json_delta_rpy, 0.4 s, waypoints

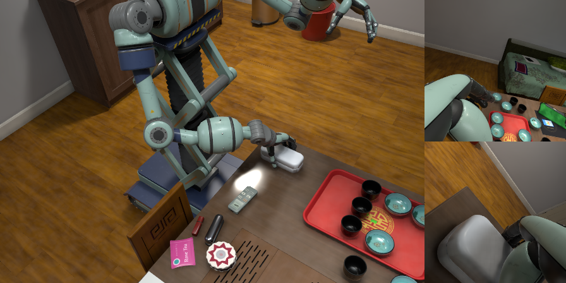R 466 -20 24, 30 0 -95, 0 100 0, 81, tips 15 -1 124, 21 94 126, 4 95 125, -12 95 122. L 584 126 490, 18 -72 -67, -96 -29 5, 96, tips 15 12 123, 21 -106 124, 4 -106 125, -13 -107 122. Camera 901 -897 1090, -47 53 -71, 80 60 -8

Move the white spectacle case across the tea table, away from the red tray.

{"right": {"position": {"x": -17.9, "y": -2.1, "z": 51.6}, "rotation": {"roll": 0.0, "pitch": 0.0, "yaw": 0.5}, "grip": 0.93, "thumb": {"thumb_x": 0.0, "thumb_y": -4.9, "thumb_z": 0.0}, "index": {"index_x": 0.0, "index_y": 4.9, "index_z": 0.0}, "middle": {"middle_x": 0.0, "middle_y": 4.1, "middle_z": 0.0}, "ring": {"ring_x": 0.0, "ring_y": 5.0, "ring_z": 0.0}}, "left": {"position": {"x": -0.1, "y": 0.0, "z": 0.1}, "rotation": {"roll": 0.0, "pitch": -0.1, "yaw": 0.0}}}
